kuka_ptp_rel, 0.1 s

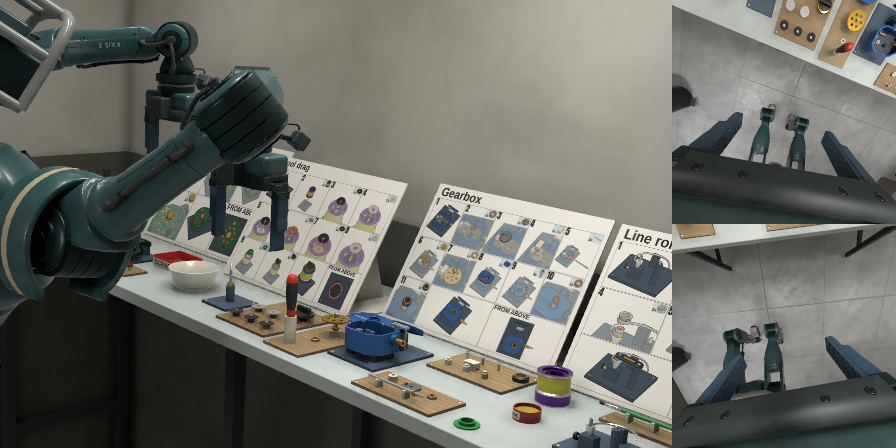R joints -11 125 36 122 -49 89 -133, 316 -268 1084, 0 0 -100, 0 -100 0, 110. L joints 130 17 -106 76 -53 97 -124, 463 66 1133, 0 0 -100, 0 -100 0, 110. Torso joints 329. Base. Camera -734 -1339 1416, 74 64 -20, 66 -75 5

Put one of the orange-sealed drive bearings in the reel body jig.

R: PTP_REL {A1 0.22, A2 -0.09, A3 0.03, A4 0.18, A5 0.05, A6 0.08, A7 0.13}
L: PTP_REL {A1 0.14, A2 0.14, A3 0.05, A4 0.30, A5 0.03, A6 -0.03, A7 0.16}
SET_base({forward 17.1, left -1.3, turn_left -0.52})
